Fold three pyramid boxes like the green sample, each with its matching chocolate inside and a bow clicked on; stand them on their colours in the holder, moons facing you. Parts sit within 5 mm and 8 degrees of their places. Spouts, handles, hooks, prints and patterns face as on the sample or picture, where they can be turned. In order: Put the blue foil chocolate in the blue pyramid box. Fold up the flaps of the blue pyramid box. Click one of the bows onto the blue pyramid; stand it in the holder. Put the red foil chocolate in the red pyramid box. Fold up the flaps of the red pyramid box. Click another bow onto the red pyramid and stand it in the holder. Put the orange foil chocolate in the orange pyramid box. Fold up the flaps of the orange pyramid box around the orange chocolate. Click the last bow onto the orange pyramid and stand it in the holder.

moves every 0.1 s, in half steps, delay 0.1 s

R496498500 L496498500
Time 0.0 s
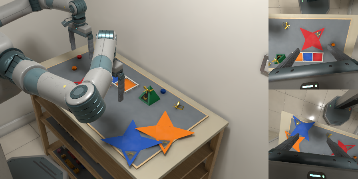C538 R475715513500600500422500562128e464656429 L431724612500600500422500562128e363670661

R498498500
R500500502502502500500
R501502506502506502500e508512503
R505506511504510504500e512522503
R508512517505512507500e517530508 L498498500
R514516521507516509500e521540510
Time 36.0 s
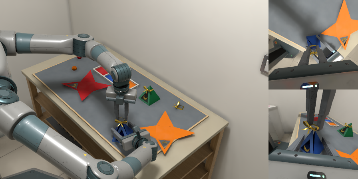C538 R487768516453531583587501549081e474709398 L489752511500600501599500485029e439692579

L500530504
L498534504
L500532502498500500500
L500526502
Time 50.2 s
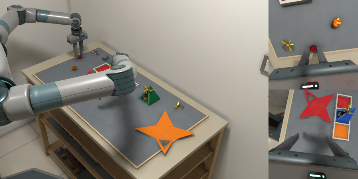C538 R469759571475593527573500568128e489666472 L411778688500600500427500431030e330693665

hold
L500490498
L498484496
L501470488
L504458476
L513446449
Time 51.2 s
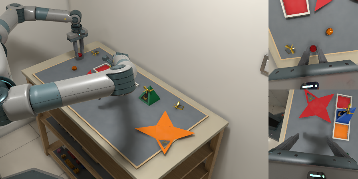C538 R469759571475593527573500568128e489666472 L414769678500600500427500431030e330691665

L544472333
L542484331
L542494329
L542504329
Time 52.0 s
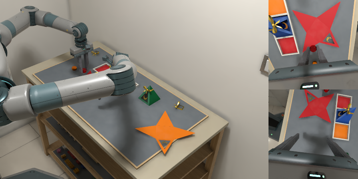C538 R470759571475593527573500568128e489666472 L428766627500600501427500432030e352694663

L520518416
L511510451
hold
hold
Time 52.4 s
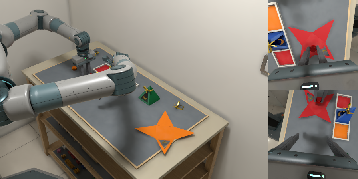C538 R470759571475593527573500568128e489666472 L433769611500600501427500432030e364698660

hold
hold
L500510496
L500524496
L502536496
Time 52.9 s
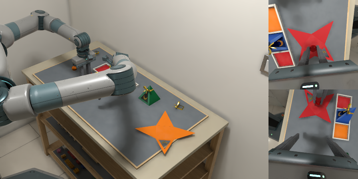C538 R469759571475593527573500568128e489666472 L433770610500600500427500432030e364698660

L502540496
L500534496
L500524498
L500512498500500498500
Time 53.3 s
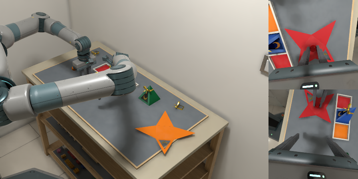C538 R470759571475593527573500568128e489666472 L433776610499600500427500432030e365702659

hold
hold
hold
hold
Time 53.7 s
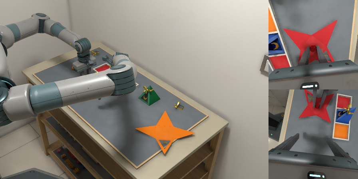C538 R469759571475593527573500568128e489666472 L433778610500600500427500432030e364702659

L498498498500500500508
hold
hold
hold
L498498498500500500509
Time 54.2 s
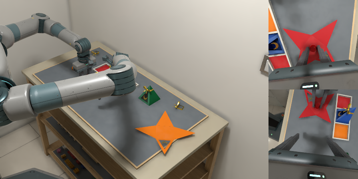C538 R470759571475593527573500568128e489666472 L433778610500600500427500432038e364702659

hold
hold
hold
R496492502 L500494498
R491482507498500498500 L500488498
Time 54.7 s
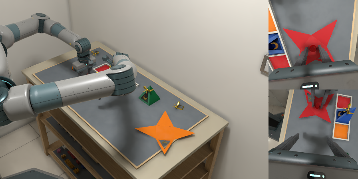C538 R470759571475593527573500568128e489666472 L433778610500600500427500432047e364702659

R478470522494500495500 L494476503500500500517
R460462540489500491500 L483464514498500498500
R442474559483500486500 L463454535496500496540
R431502572480500482500 L442452561493500491539
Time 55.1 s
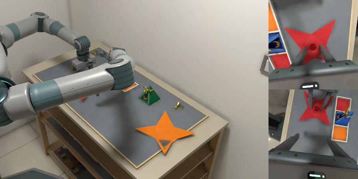C538 R466755575477594524573500568128e487662477 L432774611501600500427500432078e363701660

R429538572480500480500 L424460579489500489535
R436570564484500482500 L413474590487500489500
R451578550487500487500e449530610 L420486583487500489500
R469570531491500491500e462534579 L438494564491500493500
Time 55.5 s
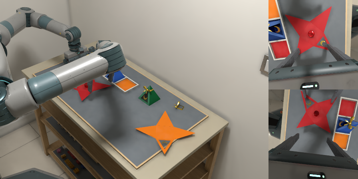C538 R455761586487598513573501568128e479659498 L420769624506600494427500432128e343696664

R482548518 L460498540494500495500
R491526507 L478498520
R496510502500500498500
hold
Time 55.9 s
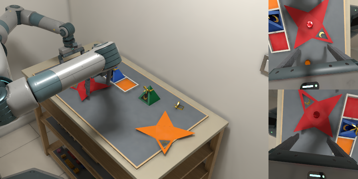C538 R452769589490599510573501568128e474663507 L414769631509599490426500432128e328693665

hold
hold
hold
R498510498500500498500 L500510496
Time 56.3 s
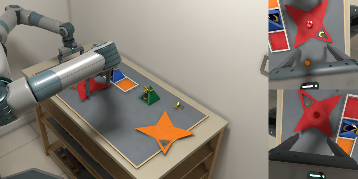C538 R452769590490599510573500568128e474663508 L414769631509599490427500432128e328693665

R498522500498500496500 L502524496502500502500
R496536502496500496500 L503536494504500502500
R496542504496500496500 L504542496504500502500
R496540502496500496500 L503538494504500502500
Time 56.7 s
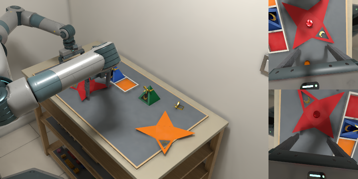C538 R452773590492599509573500568128e473665510 L414773631508599491427500432128e329694665

R496532500 L503530494e518506500
R496520500 L503520494e516504500
R496510500 L503512494
R494504501 L503504494
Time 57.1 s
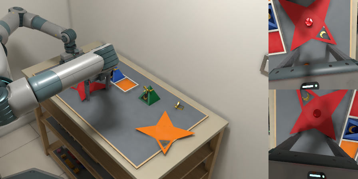C538 R451778590493599508573500568128e471668512 L415778630507599492427500432128e331696665

R494500501502500502500 L503500494498500498500
R494498501511500509500 L503498494489500491500
R496496502522500520500 L503496494480500482500
R496494500533500529500 L503494494469500471500
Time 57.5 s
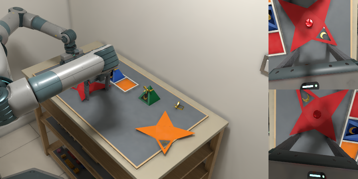C538 R451778591491599510573500568128e472669512 L415778630509599489427500432128e331696665

R496492502541500536500 L503492492461500464500
R494490501544500540500 L503490492456500460500
R494490503546500543500 L503490492456500458500
R494490503546500543500 L505490492456498458500
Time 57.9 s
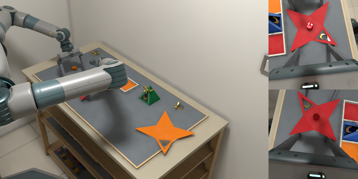C538 R450777592472591530573500568128e481678497 L415778629527591469426499433128e318694664

R495492506544500540500 L507490493458498458500
R493492507537502534500 L511490491465498465500
R491494507528502525500 L511492493472498473500
R491494507519502516500 L511492493482498482500
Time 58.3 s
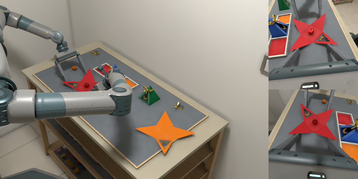C538 R449776593454574549573500568128e487698480 L416777627545574450426499432128e308693662

R491494507513500511500 L509492491489498487500
hold
hold
hold
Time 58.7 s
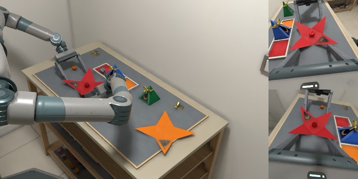C538 R448776594450567554573500568128e486706476 L418776626551567446427500432128e306694661

R498498498
L500498498
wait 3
R496494500504500502500 L503494494496502498500
R494490503508500505500 L505490490493502493500
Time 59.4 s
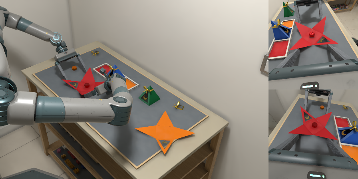C538 R448776594449567555573500568128e486706476 L418776626551567446427500432128e306694661

R489486507511502509500 L509486487489500491500
R487484511511502511500 L511482485489500489500
R485482513511500511500 L514482481489500489500
R485482515511500509491 L514480481491500491491
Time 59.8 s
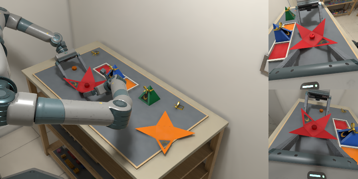C538 R446774596447562558574500567128e486710474 L420774625554561442427500432128e307695661

R485480515 L514480481493500493500
R485482513504500504485 L512482483496500498484
R485480513 L512482481
R487482511500500500489 L512484483500500500487
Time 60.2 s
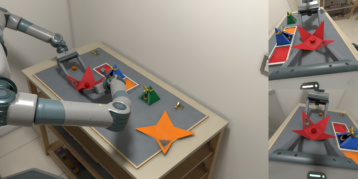C538 R444771598445557560574500568109e485713474 L422771622556557440427500432108e307696661

R487486513e498488518 L512486483
R485488513502500500493e498490518 L511488485500500500486
R483488514504500502500e496498516 L514488483
R483490514506500505500e493514509 L512490483502500500490
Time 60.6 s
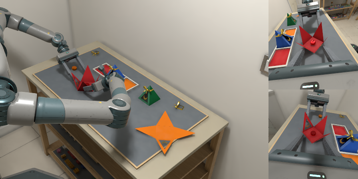C538 R442769601445557560574500568091e485711477 L424769620556557440427500432081e308696662

R485488513511500511500 L512492483504500502490
R487488511519500516500 L509496485506500505481
R487488511522500520500 L509498487509500507500
R487486511522500520500 L509498487509500509492
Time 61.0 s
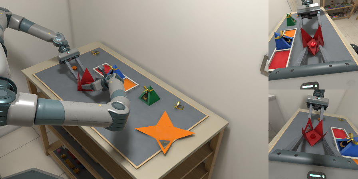C538 R440768603441550564574500568091e483715477 L426769618555559441427500432052e310696662

R485486515520500518500 L509500487509500509500
R482486516519502516500 L509500491509500507495
R480490516515500513500 L507502491507500507500
R482492516513502511500 L505502492506500505500
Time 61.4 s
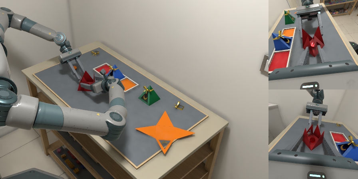C538 R437766606437537568574500568091e479726475 L427769616552565444427500432039e312696663

R482496516 L503502492
R480500518506500505500 L503502494502500502493
R478504520 L503500494
R478506520
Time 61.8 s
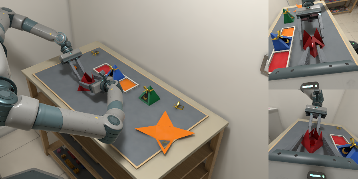C538 R434766609436531570574500568091e476732477 L428770616551567445427500432032e314697663

R480506518 L501500494
R480506516500500500493
R483506514
R485504511500500500497 L500498496
